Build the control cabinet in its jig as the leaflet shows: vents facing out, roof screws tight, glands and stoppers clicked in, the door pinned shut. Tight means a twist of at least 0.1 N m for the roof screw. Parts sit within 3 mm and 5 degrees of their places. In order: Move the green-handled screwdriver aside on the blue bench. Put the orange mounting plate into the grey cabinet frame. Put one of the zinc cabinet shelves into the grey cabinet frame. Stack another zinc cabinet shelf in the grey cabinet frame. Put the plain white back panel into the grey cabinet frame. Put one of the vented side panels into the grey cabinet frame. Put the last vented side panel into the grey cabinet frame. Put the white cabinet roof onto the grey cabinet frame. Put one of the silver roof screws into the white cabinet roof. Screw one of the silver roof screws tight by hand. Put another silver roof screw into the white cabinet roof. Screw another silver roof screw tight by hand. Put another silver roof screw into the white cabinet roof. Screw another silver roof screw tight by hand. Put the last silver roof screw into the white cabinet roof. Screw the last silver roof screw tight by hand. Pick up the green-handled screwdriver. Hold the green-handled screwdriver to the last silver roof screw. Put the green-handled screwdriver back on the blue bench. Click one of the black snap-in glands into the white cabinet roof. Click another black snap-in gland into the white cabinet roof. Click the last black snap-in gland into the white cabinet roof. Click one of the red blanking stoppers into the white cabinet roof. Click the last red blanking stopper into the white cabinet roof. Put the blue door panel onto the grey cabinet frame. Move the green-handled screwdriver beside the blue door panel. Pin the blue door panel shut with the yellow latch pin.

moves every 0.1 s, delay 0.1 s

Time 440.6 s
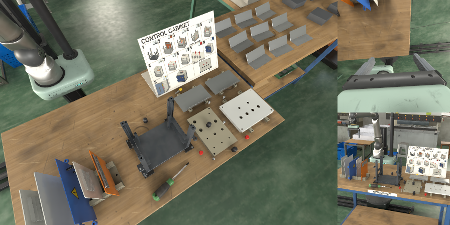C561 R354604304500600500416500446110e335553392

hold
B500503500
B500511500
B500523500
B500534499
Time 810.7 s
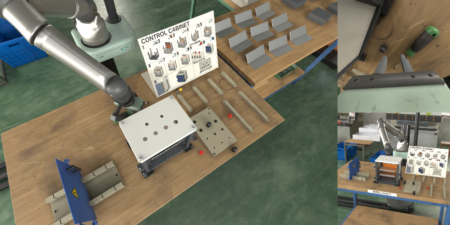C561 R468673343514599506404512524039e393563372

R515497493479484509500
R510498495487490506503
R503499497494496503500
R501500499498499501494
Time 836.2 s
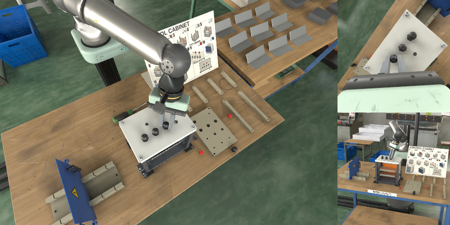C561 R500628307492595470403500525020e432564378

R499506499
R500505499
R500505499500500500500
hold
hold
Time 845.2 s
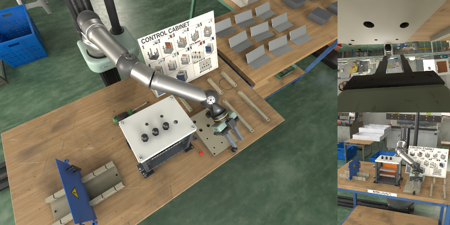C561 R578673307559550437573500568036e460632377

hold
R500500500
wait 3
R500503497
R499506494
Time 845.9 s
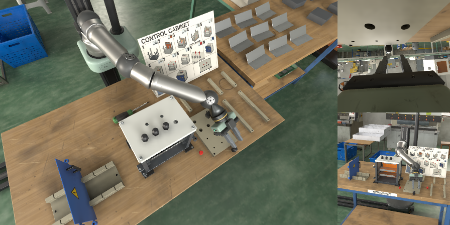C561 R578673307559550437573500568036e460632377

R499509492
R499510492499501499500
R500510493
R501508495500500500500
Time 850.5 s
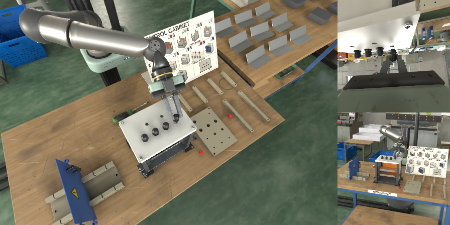C561 R509622311533550420593500538020e400584371

hold
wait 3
R500504499
R500508498
R500509499
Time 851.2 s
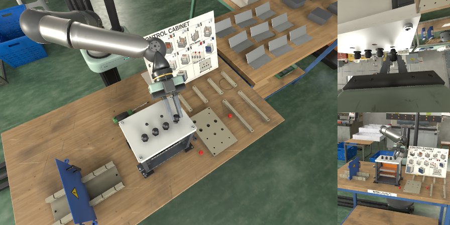C561 R509624311533550420593500538020e401584370

R500508500
R500507500
R500506500
hold
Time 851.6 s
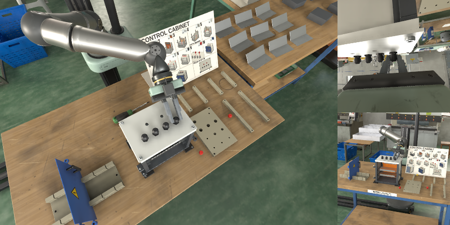C561 R509626311533549420593500538020e401585370

R500503500
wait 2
R500502500
R500501500
R500500500e500503498
R500499500
hold
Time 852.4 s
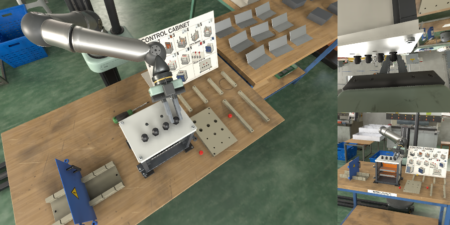C561 R509627311533550420593500538020e401586370

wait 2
R500499500500501500514
R500499500500501500510
R500499500500500500500
hold
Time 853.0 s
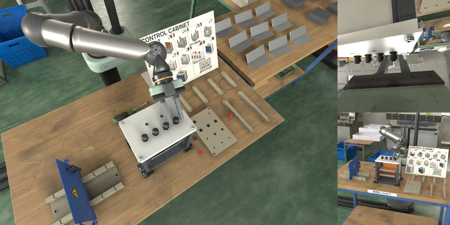C561 R509626311532550419593500537030e401586370

hold
hold
R498493504
R499486507500501500500
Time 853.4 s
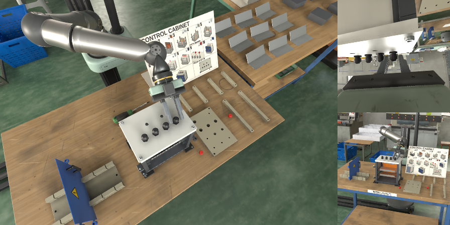C561 R509625311532550419593500537030e400585370

R508484508501506500500
R520486506503511500505
R532489503505517501500
R540492501505521501500
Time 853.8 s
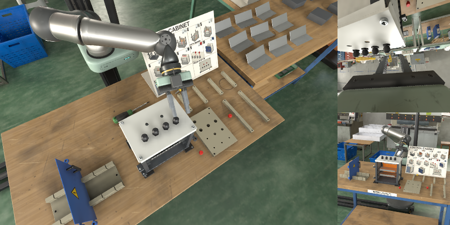C561 R516619314519553418598499522035e416583373

R545501500505521501500
R542508500505520501500
R535519499503516501500
R527531498502511500503
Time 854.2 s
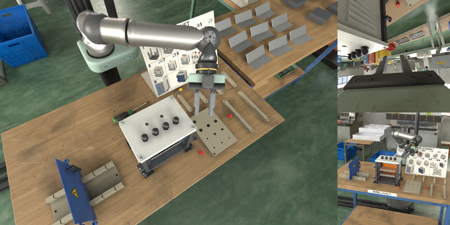C561 R534622313495560420600500493035e449594381

R518539495
R512542494500502500496
R509541495e510527497
R508540497
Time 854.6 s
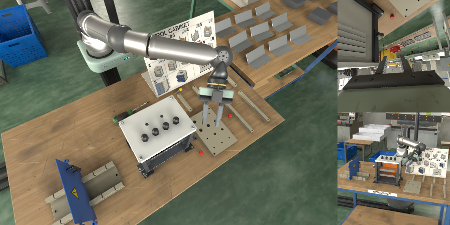C561 R540638311490561421599500488034e458603383

R505539498
R504536499
R503536499
R501535499
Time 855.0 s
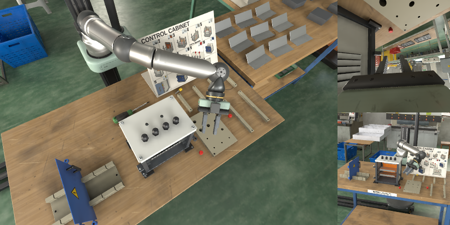C561 R542654311491560421599500488034e461613381

R499531498
R498527496
R497523494
R496522493
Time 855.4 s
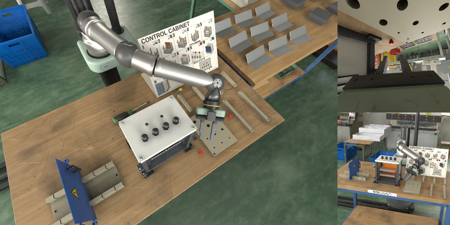C561 R542668309490560421599500488034e461619380

R496519493
R497515494
R498509496
hold
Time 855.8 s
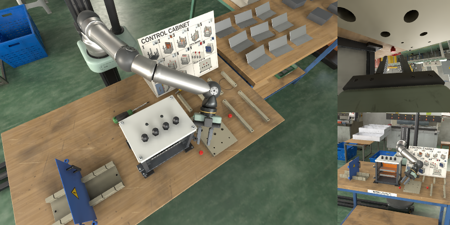C561 R540676306491560421599500488034e461624378

hold
hold
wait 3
R500503496
R499506492
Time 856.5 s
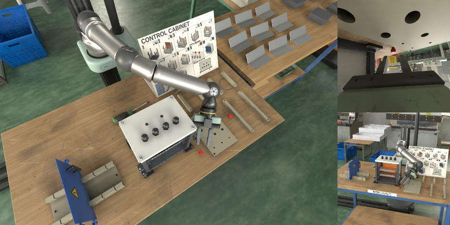C561 R540676306491560421599500488034e461624378

R498509489499499501500
R498509488
R499509489
R499506491
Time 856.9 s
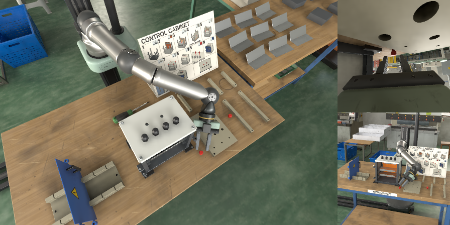C561 R539680301491560420599500489034e461627379

R500505493
R500505494
hold
hold
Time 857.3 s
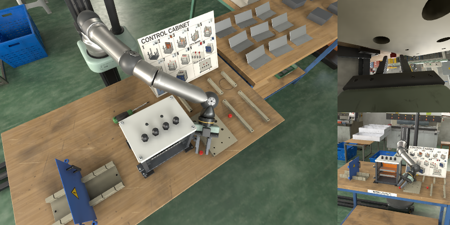C561 R539682298491560420599500489034e463630380

R500499500500500500467
hold
R500500500
hold
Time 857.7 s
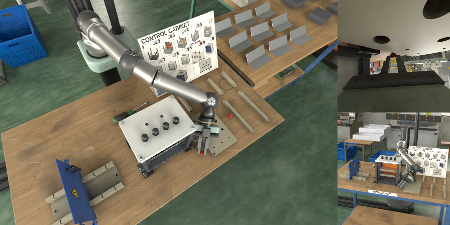C561 R539682298491560420599500489017e463630380

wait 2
R500496504
R501491509
R501486512
R502484515
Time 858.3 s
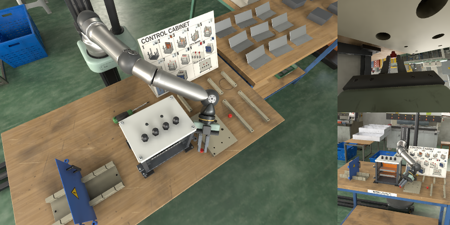C561 R540678302491560420599500489017e461627379

R504478516
R506473517
R506468516
R504465514
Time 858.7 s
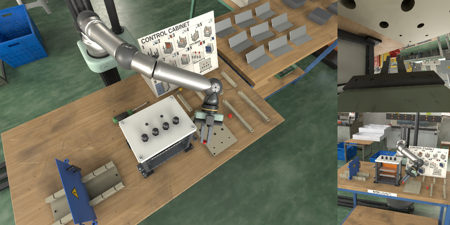C561 R542667309491560420599500489017e461619380

R500459508
R498454504
R493452505e491476500
R489452507e486475498
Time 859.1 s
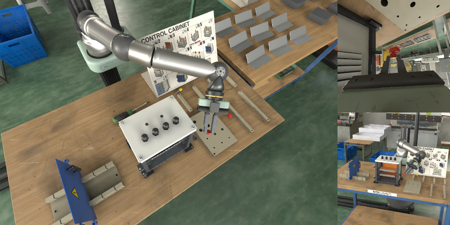C561 R542650311491560420599500489017e460611381

R483453511
R478454516
R473456517500500500500
R470460516501498500500
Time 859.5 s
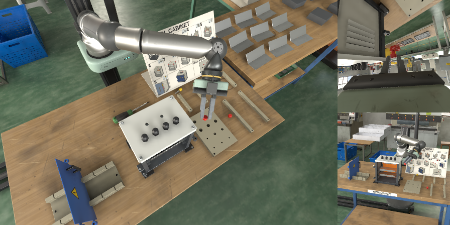C561 R533629317491559420599500489017e451598380

R464467510501493500500
R457475503500488500500
R453488495501483500500e424479486
R452499490501479500500e417489486
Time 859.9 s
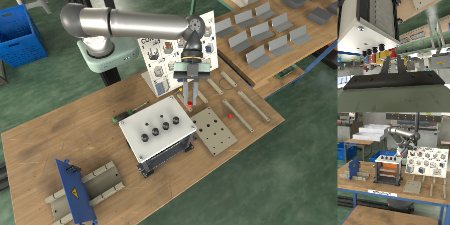C561 R514615321505560420600500507017e421581375

R452505486501477500500e416497490
R455506486501478500500e422504494
R463507487501484500500
R472509487500490500500
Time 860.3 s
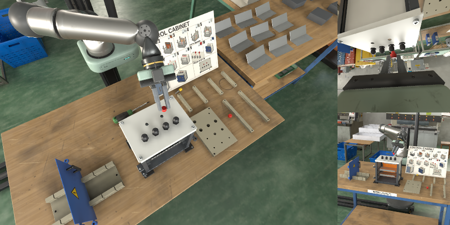C561 R496617316527560425594500534017e394580373

R478511487500494500500
R481513486
R484512488
R488509491
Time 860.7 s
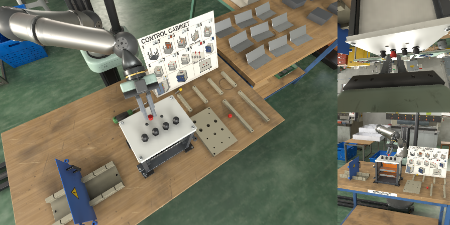C561 R487622310533560427591500541017e380584373

R492505494e493507498
Re497505498
hold
hold
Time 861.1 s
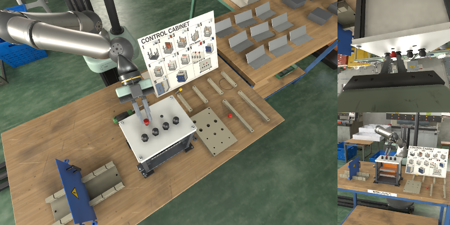C561 R484624308533560427591500541017e377586373

hold
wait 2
R500504499
R500508499499499500500
R500509500
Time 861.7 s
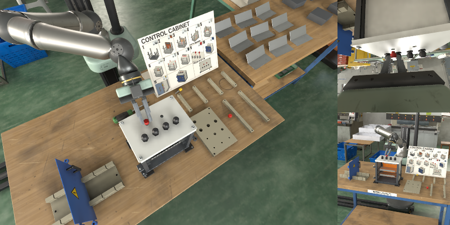C561 R484625308533560427591500541017e377586372

R500508500
R500507499
R500506500
hold
